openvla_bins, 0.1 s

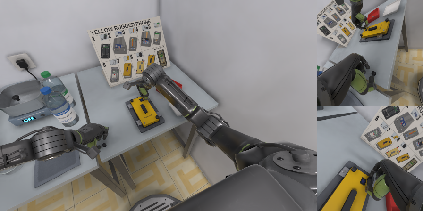R -79 -45 712, 2 67 74, -48 -64 60, 3, tips 18 34 106, 18 58 108, 7 45 63, -10 43 57, -22 42 51. L -226 153 553, 0 66 75, -27 72 -64, 13, tips 18 -27 107, 17 -67 108, 7 -43 74, -10 -40 66, -21 -39 60. Base. Head -23 49. Camera 537, 0 -66 -75

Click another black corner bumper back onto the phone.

128 129 129 128 128 128 0 128 128 128 128 128 128 128 128 127 128 128 128 128 128 128 128 128 128 128 128 128 36 128 128 128 128 128 128 128 128 128 128 128 128 128 128 128 128 128 128 128 128
